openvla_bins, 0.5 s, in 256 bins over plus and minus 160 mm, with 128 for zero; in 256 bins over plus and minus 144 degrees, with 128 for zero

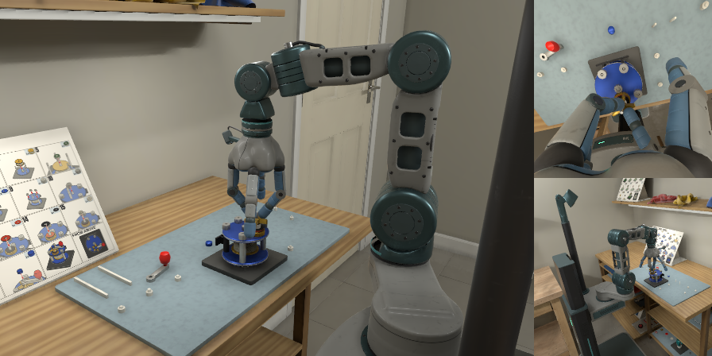R -23 66 955, -2 95 32, 100 5 -8, 5, tips 0 -10 157, 98 0 155, 0 14 157, -98 0 155. Base. Camera 507, 2 -95 -32

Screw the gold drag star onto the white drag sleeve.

128 128 128 128 128 128 31 128 109 137 144 128 117 128 152 141 112 128 117 128 128 128
